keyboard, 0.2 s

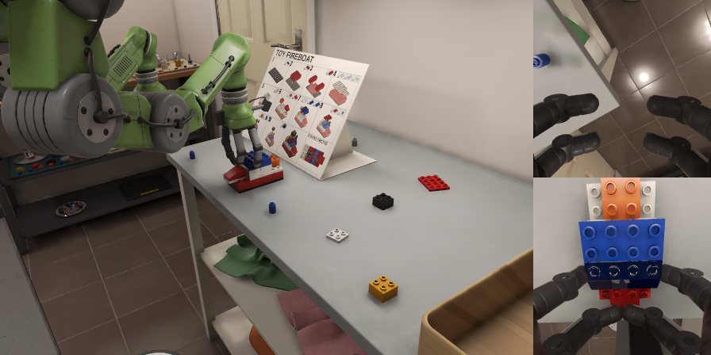R -87 400 923, 1 100 1, 50 1 -87, 57, tips 19 -35 146, 18 38 146, -18 7 140, -18 -7 140. L -351 392 1158, 0 100 0, -100 0 4, 37, tips 18 26 130, 18 -26 131, -18 -26 130, -18 26 131. Base. Camera 469, -3 44 90, 100 7 0

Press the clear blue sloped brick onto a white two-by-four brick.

R> w1 x15 thumb 0 -5 2 index 3 8 4 L> x1
